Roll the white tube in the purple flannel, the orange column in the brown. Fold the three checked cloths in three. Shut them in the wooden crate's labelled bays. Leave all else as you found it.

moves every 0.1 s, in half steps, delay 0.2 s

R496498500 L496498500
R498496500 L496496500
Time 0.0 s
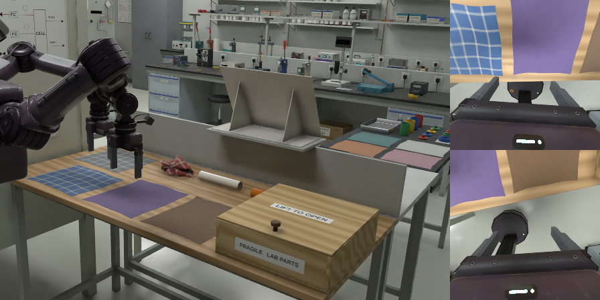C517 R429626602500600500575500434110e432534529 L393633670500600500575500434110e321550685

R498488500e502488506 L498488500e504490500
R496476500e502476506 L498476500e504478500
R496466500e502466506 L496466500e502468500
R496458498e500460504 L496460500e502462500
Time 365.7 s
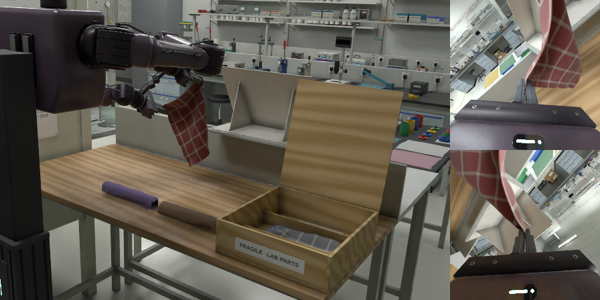C517 R480569718563540567466437570002e488538614 L444602731563540566534563430002e321565696

R509512461500510530500 L484474473500508530500
R507512460498510528500e507512488 L486472473500510530500
R503510460498510528500e517454489 L488472473498510530500
R501508460496510528500e525424486 L490474473496510528500
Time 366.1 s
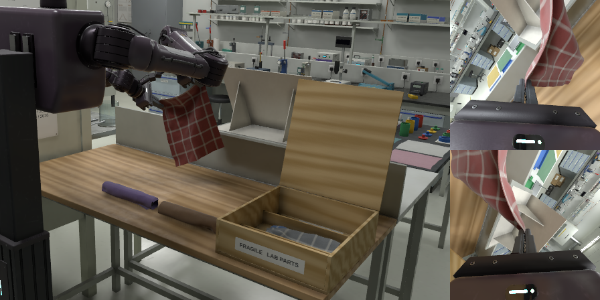C517 R482572710556554563486431571002e490544609 L441596726557553563514569429002e320563697

R503508458494512526500e519436481 L492476471494510528500
R501508460494510524500e513454483 L500476468494512524500e581496512
R501506466495508520500e509464485 L500480474495508520500e560426553
R500504470495508518500e507472488 L495486482495506518500e540378561
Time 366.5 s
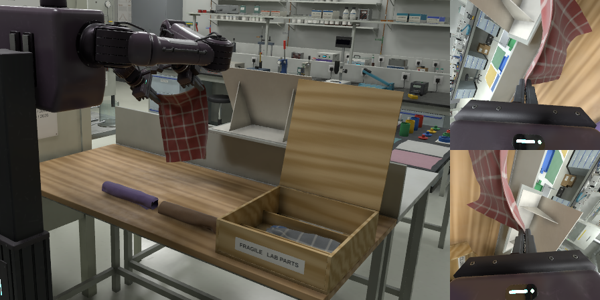C517 R482574702549566557505432573002e494533606 L439590720550565557494568427002e330570694

R496502470495510518500e507470486 L491484483493506519500e526360552
R493506461492510521500e507466482 L490482475490508523500e534358535
R491504453490512523500e508464479 L488476469488512527500e535366519
R494502447488514525500e506464478 L491474465488512527500e534386505
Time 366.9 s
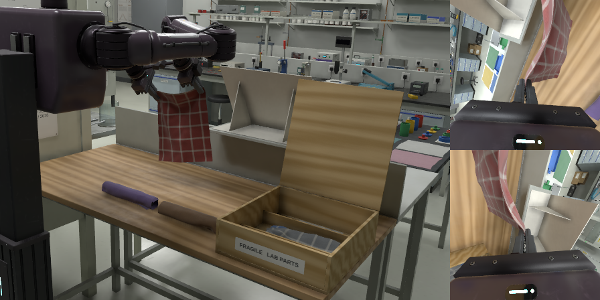C517 R482576695542574551520437575002e496525602 L438587716543574552481564425002e339548705

R494502445486514525500e504464478 L495474464486512525500e532406496
R492500447484512523500e504462478 L497478464484512525500e533420488
R490498449482510523500e500464480 L497480464482512523500e531432486
R490496449480510523500e499466482 L497480462480510523500e531442482
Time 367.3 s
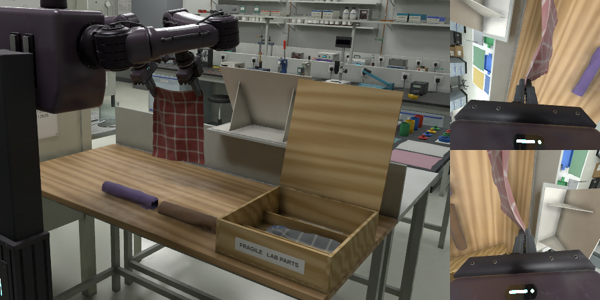C517 R481577684532586541538449577002e498517596 L437582709532586541463551422002e346522707

R490496447478510522500e497466484 L495480460480508521500e531448482
R490494447478508520500e495462486 L493484455478508520500e530456480
R490492447477506518500e491460487 L493486453477506518500e530462480
R490490447475504518500e489462491 L493486453475506518500e532466478
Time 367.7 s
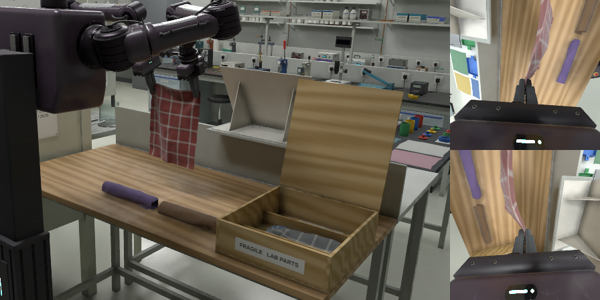C517 R479576673519595525551469580002e498509591 L436578701519595526450532420002e352508703

R490488449477504518500e488466493 L493484457477504518500e532468478
R491490455479504516500e488470495 L495486462479504516500e530474480
R493492463483504513500e490476499 L494490467483504513500e525480482
R494494475489502509500e492484501 L496494478489502509500e519484485
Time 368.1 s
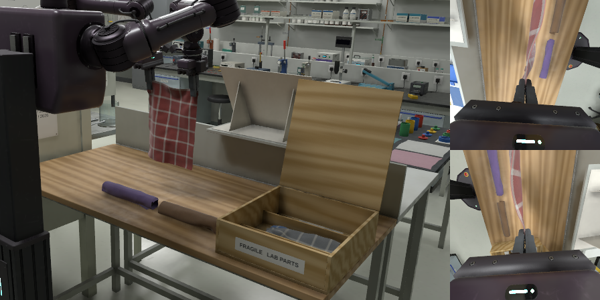C517 R477574662506600508557490582002e496500587 L435575691506600508444510418002e358500699

R495496486494500506500e494490504 L497494488494502504500e513490491
Le506496496
hold
hold
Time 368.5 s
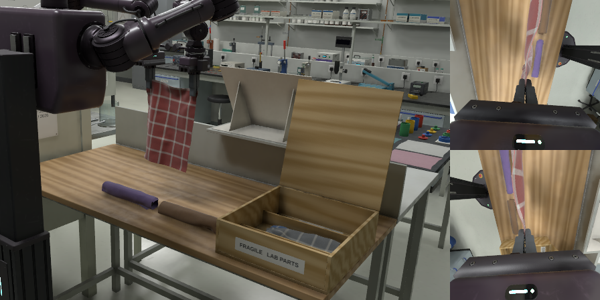C517 R477574657500600500558500582002e495496586 L435573687500600500442500419002e362496696

hold
hold
hold
R494500500 L494500500
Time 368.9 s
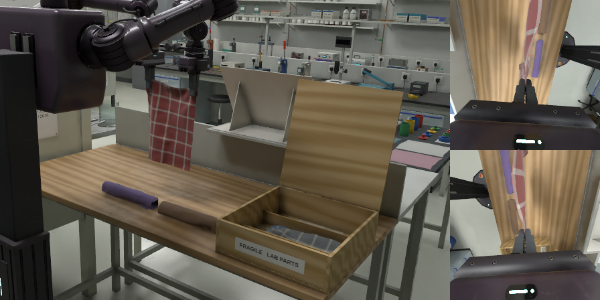C517 R477574658500600500558500582002e495496586 L435573687500600500442501419002e362496696

R494500502
hold
hold
L496498498500500502500
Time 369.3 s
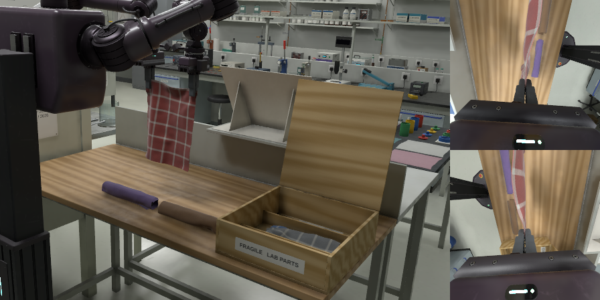C517 R476574658500600500558500582002e495496586 L435574688501600500442501419002e361496696

hold
hold
hold
hold
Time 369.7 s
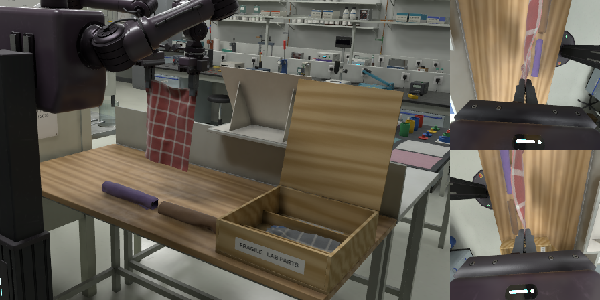C517 R476574658500600500558500582002e495496587 L435574687500600500442500419002e362496696

hold
hold
hold
hold
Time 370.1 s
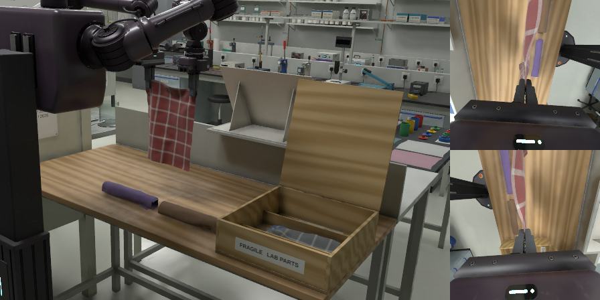C517 R476574658500600500558500582002e495496587 L435574688500600500442500419002e362496696

hold
hold
hold
hold
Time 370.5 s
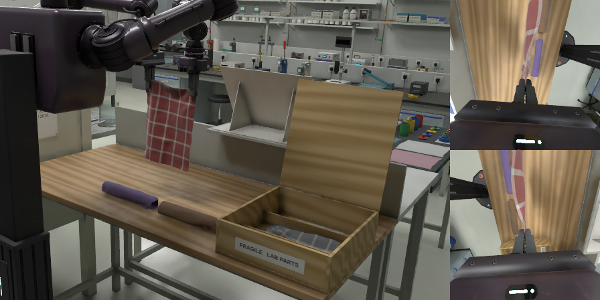C517 R476574658500600500558500582002e495496587 L435574688500600500442500419002e362496696

hold
hold
hold
hold
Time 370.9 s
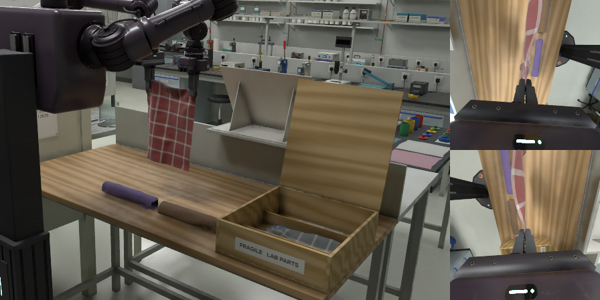C517 R476574658500600500558500582002e495496587 L435574688500600500442500419002e362496696

hold
B500498500
B500494500
B500488500
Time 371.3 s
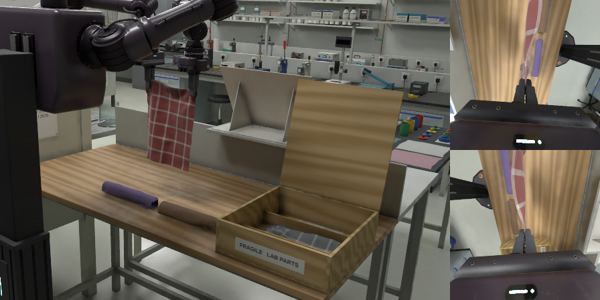C517 R476574658500600500558500582002e495496587 L435574688500600500442500419002e362496696

B500482500
B500476500
B500470500
B500466500
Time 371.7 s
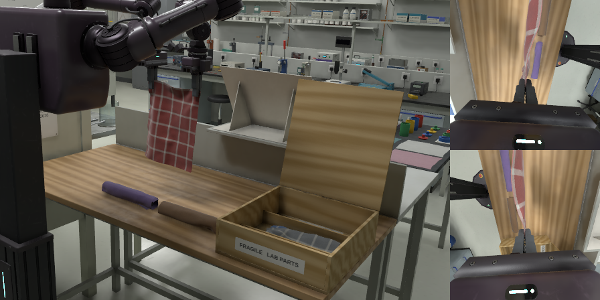C517 R481574655500600500558500582002e499496584 L439574685500600500442500419002e366496693

B501462500
B501457500
B500453500
B500450500
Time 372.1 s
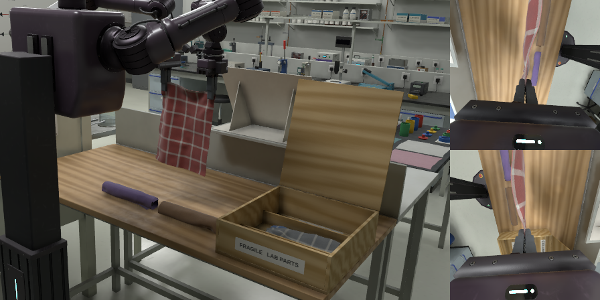C517 R494574646500600500558500582002e511496575 L452574675500600500442500419002e378496684

B500447500
B500444500
B500442500
B501441500
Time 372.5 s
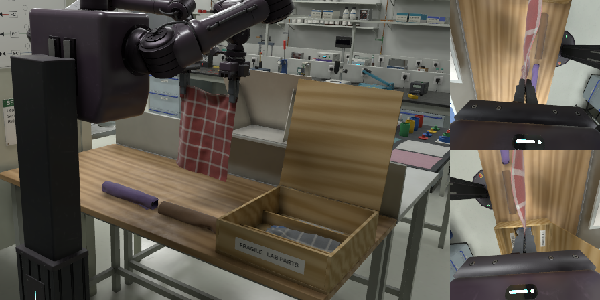C517 R513574633500600500558500582002e529496563 L471574662500600500442500419002e396496672

B501440500
B501439500
B500439500
B500441500
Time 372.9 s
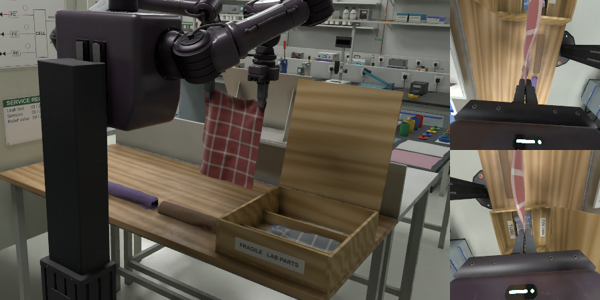C517 R535574617500600500558500582002e550496548 L493574647500600500442500419002e417496657

B501442500
B501444500
B500446500
B500449500
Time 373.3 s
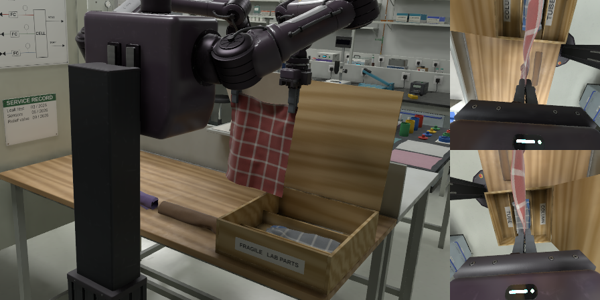C517 R557574602500600501558500582002e572496533 L515573631500600500442500419002e439496642

B501452500
B501456500
B500461500
B500465500
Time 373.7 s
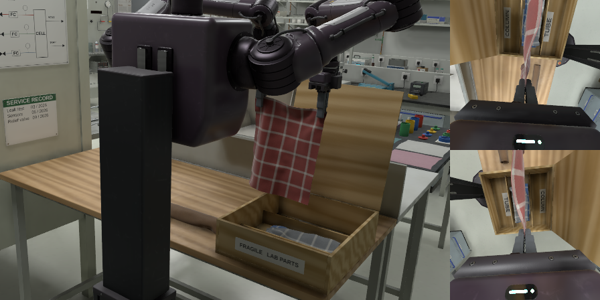C517 R575574589500600501558500582002e591496520 L533574619500600500442500419002e458496629

B500470500
B500475500
B500481500
B500486500
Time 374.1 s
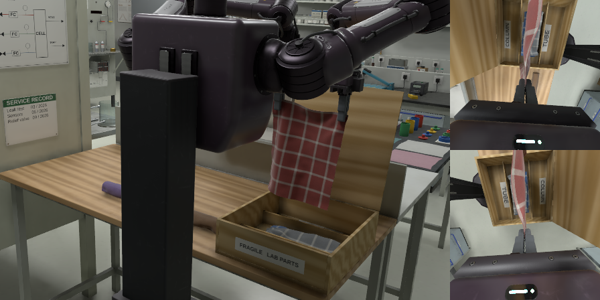C517 R587574581500600501558500582002e604496511 L545574610500600500442500419002e471496620

B500492500
hold
hold
hold
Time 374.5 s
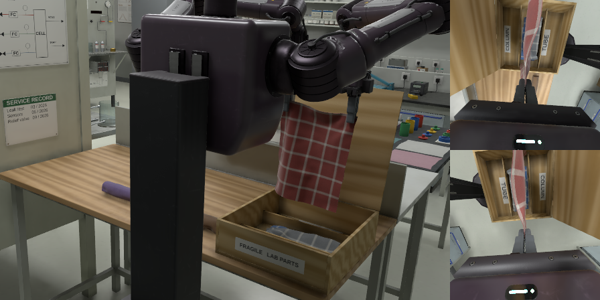C517 R592574578500600501558500582002e609496507 L550574607500600500442500419002e476496616

hold
hold
hold
hold
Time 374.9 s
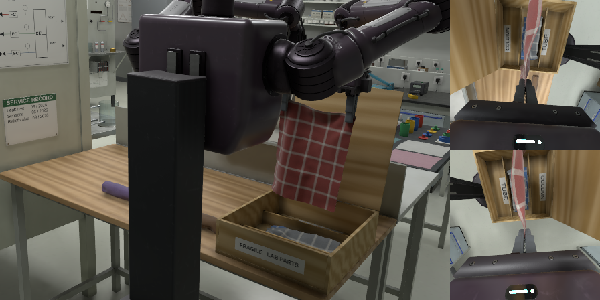C517 R591574578500600500558500582002e609496507 L549574608500600500442500419002e476496616

hold
hold
hold
hold
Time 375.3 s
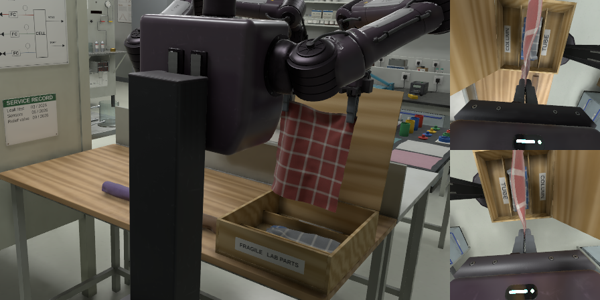C517 R591574578500600501558500582002e609496507 L550574607500600500442500419002e476496616

hold
hold
hold
hold
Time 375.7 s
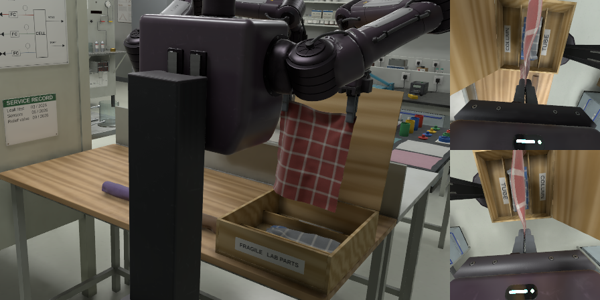C517 R591574578500600500558500582002e609496507 L549574608500600500442500419002e476496616

hold
hold
hold
hold
R498504498 L498504498
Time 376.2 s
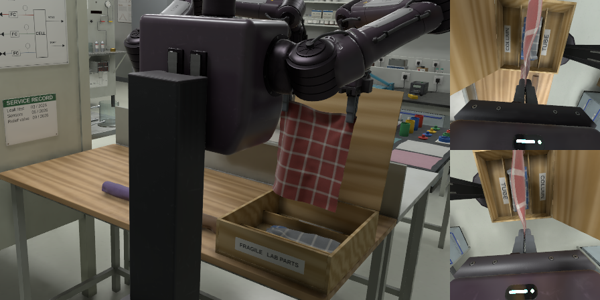C517 R591574578500600500558500582002e609496507 L549574608500600500442500419002e476496616

R500510498e496496506 L498510498e506496496
R504520498500498500500e496494506 L500522496500498500500e509492493
R506530498e501510508 L502530496e513496493
R510540499500496500500 L504540496500496500500e514510499
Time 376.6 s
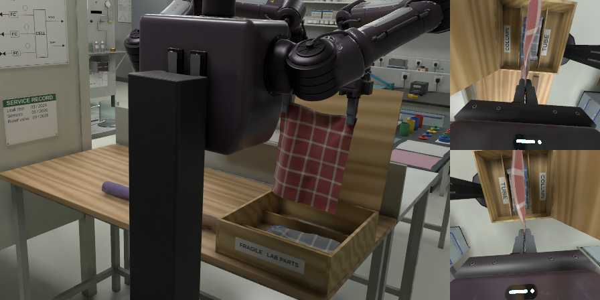C517 R592576578500600500558500582002e609496507 L550575608500600500442500418002e477495615

R512546499 L506546496e516522505
R512548499500496500500 L506548496498496498500e518526507
R512546501 L506548496498496498500
R510544501500498498500 L504546496500496500500
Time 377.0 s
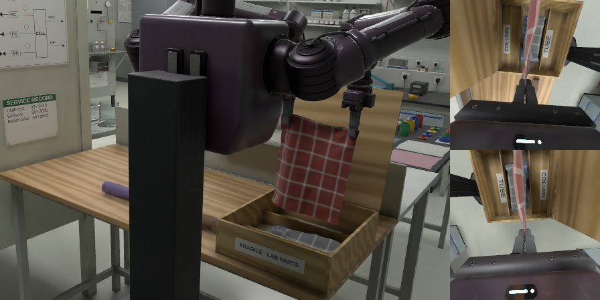C517 R594585578500600500555500583002e611499507 L551585607500600500444500417002e479497615

R508540501500498498500 L504540496
R506532502 L504534500500498498500
R506528504 L504528504
R504526504 L502526506
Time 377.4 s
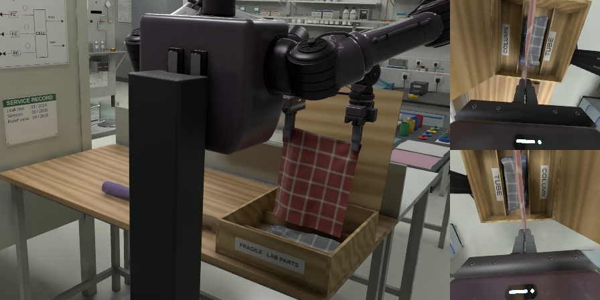C517 R597595579500600500554500584002e612503509 L553595607500600500446500416002e483502616

R502524504 L502524506
R500522502 L500524502
R496520498 L496520498
R491518491 L490518493
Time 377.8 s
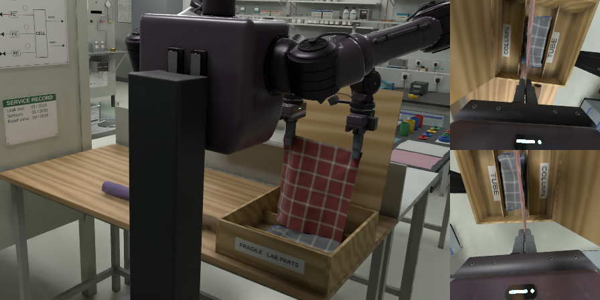C517 R599601580500600500554500584002e612506511 L555601608500600500447500415002e484506617

R485518487 L485520489500502500500
R481520485 L483520487
R481518485500502500500 L481518487
R481518485 L483518489
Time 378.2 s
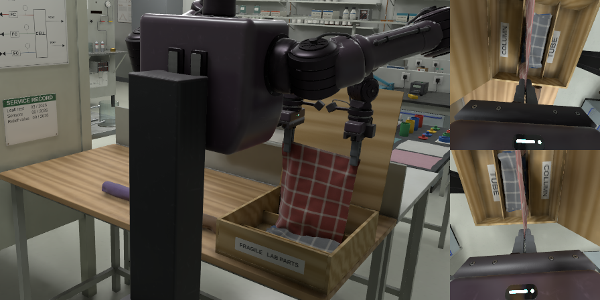C517 R597606578501600500554500584002e613509511 L553606606500600500446500416002e484509618

R481518485 L483518487500502500500
R481518485498502500500 L481518487
R481518485 L481518487500502500500e498504502
R479518484500502500500 L481518487
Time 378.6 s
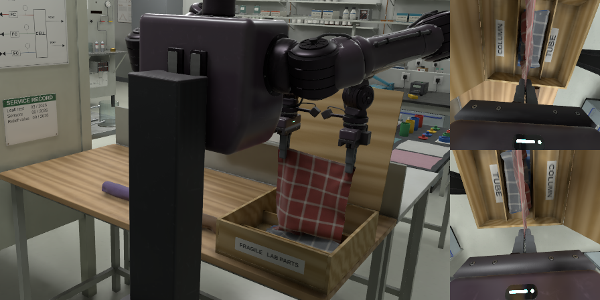C517 R594610575501600500555500584002e614511510 L550610604500600500445500416002e483511619

R479518482 L481518487498502500500
R479518482 L481518487
R479518484500502500500e500502504 L481518487500502500500
R481518485 L483518487
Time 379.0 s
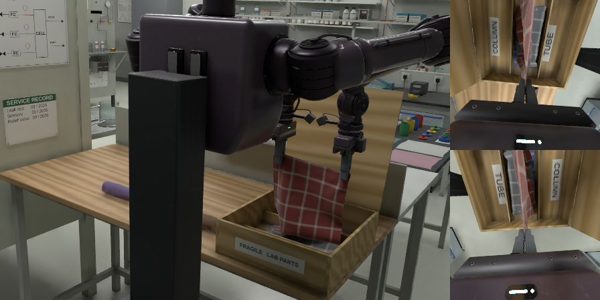C517 R590614572500600500556500583002e615513510 L546614601500600500444500417002e482512620

R481516485500502500500 L483518487500502500500
R481518483 L483518487
R481520483 L481520485
R481518485500502500500 L481520485500502500500
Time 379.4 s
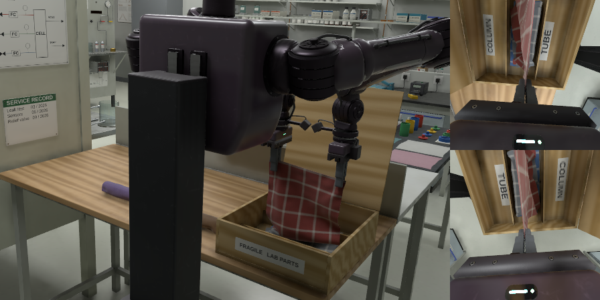C517 R586619569501600500557500582002e615514510 L543619598500600500443500418002e481514621

R481518485 L483518487
R481520483 L483518485
R483518483 L483520483
R487516485 L485518485
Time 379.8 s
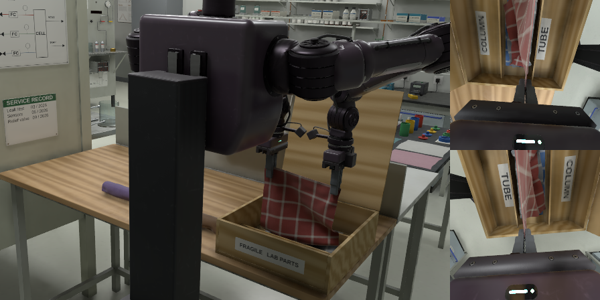C517 R582623565500600500558500581002e615517510 L540623595500600500442500418002e480517621

R487514487 L487514487
R491510491 L489508491
R494504496 L492504495
R494500496 L496502498
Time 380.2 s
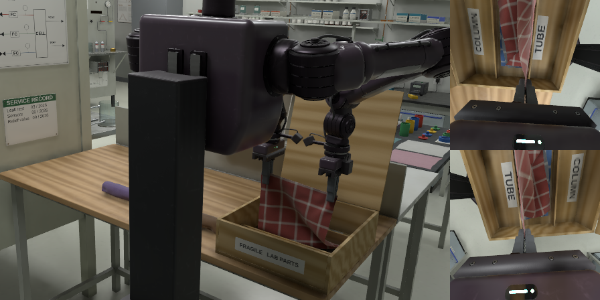C517 R580627562500600500558500582002e616520510 L537627592500600500442500418002e480520622

R496500498
hold
hold
hold
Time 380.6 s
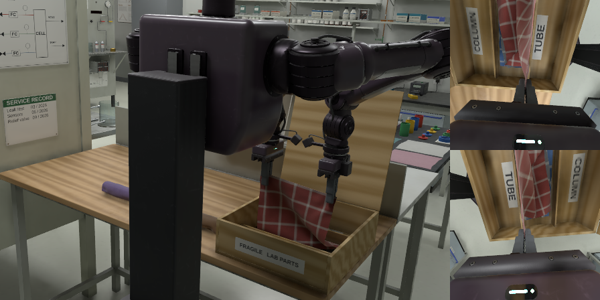C517 R579628562500600500558500581002e616520510 L537628592500600500442500418002e480520622

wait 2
R500494500 L498496500
R502490502 L502492502
R506484506 L506484506500500502500
R509480511 L509478511502500502500e511480493
R515474515498500498500 L513474515502500502500
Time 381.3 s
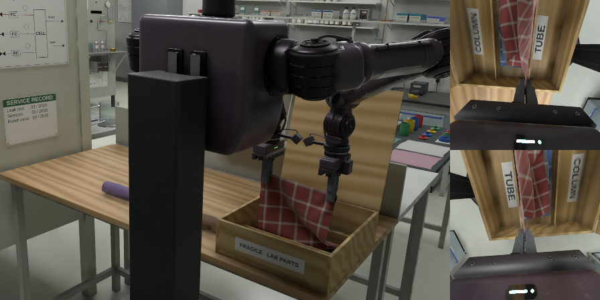C517 R580626562500600500558500582002e616520510 L537627593500600500442500418002e480520622

R517470515 L515472517502500502500
R515468517 L517470517502500504500
R515470519 L515470517
R515470517498500498500e493480512 L515470517502500502500
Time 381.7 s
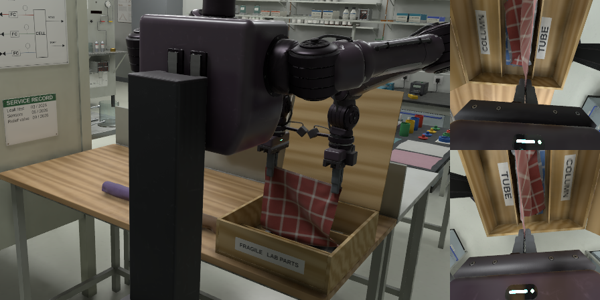C517 R584621566501600499558500582002e615517510 L541621596498600501442500418002e482516620

R515468517e491478513 L515470517504500504500
R515468519498500498500 L515470519504500504500
R515470519 L515470519504500504500
R513468517 L515468517
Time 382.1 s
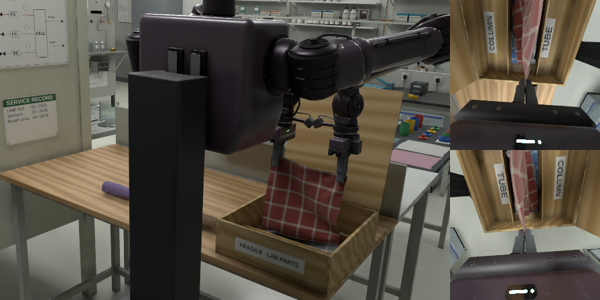C517 R588614570502600498558500582002e614513511 L545614600495600503442500418002e485512618

R511466517498500498500 L511468515502500504500
R509464515 L507466515504500506500
R505464514498500498500 L505464514504500506500e518470479
R503462512 L503464510504500504500e516460475
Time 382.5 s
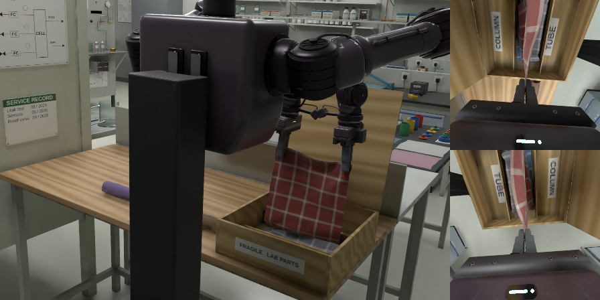C517 R591607574503600497558500582002e613510512 L548608604492600505442499418002e487508616

R499462508500500498500 L501462510504500504500e512468479
R498460506e485470507 L498460506e505476486
R496460504e481462507 L494460504502500502500e499470484
R494464502e486472503 L492464501e501466480
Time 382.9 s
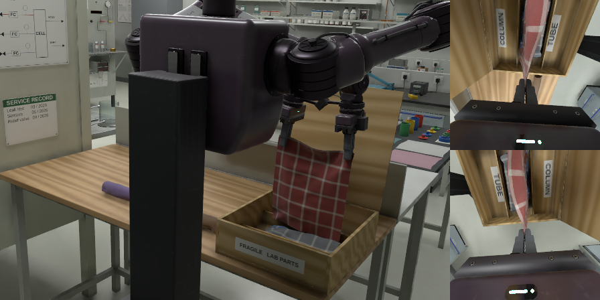C517 R592599577504600497558500582002e612506513 L550600607488599508442500418002e490501612

R492470499 L494470500e501476486
R494478500 L496478500e503488492
R496486500 L496488500
R498494500
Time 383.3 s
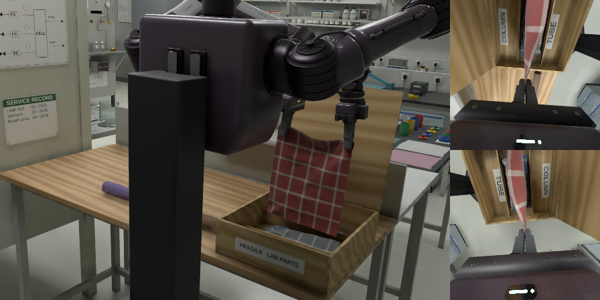C517 R592592577504600497558500582002e609499512 L549592608488599509442500418002e489494609

hold
L496498500
hold
hold
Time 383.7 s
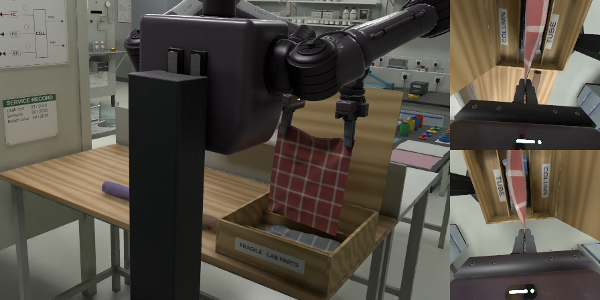C517 R592591578504600497558500582002e609498512 L549592608488599509442500418002e489493608

hold
hold
hold
hold
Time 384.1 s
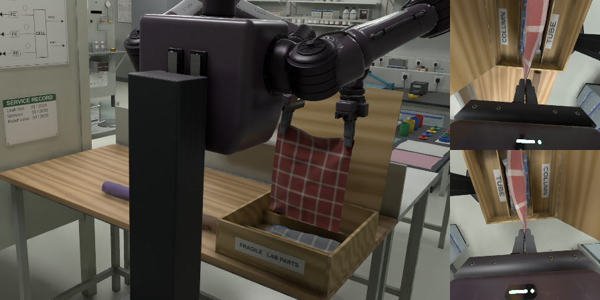C517 R592591578504600497558500582002e609498512 L549591608488599509442500418002e488493608

hold
hold
hold
hold
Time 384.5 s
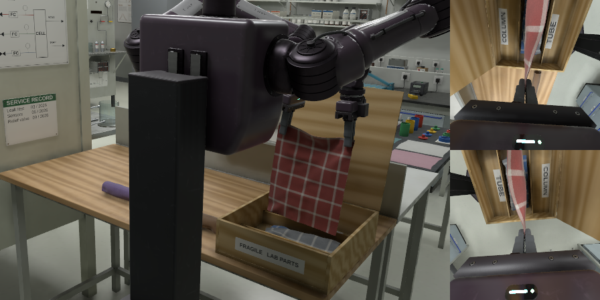C517 R592591578504600497558500582002e609498512 L549591608488599509442500418002e488493608

hold
hold
hold
hold
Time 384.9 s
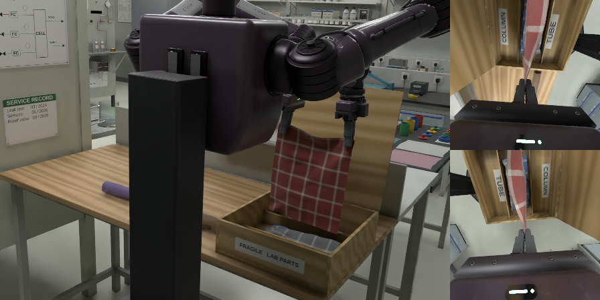C517 R592591578504600497558500582002e609498512 L549591608488599509442500418002e488493608

hold
hold
hold
hold
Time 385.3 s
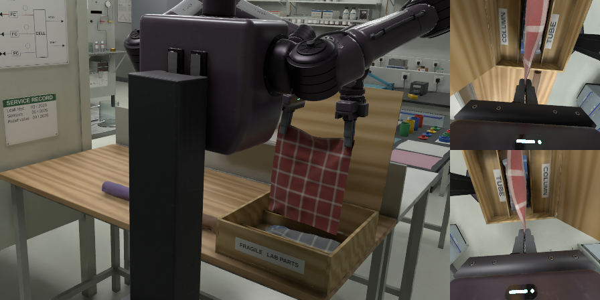C517 R592591578504600497558500582002e609498512 L549591608488599509442500418002e488493608

hold
hold
hold
hold
hold
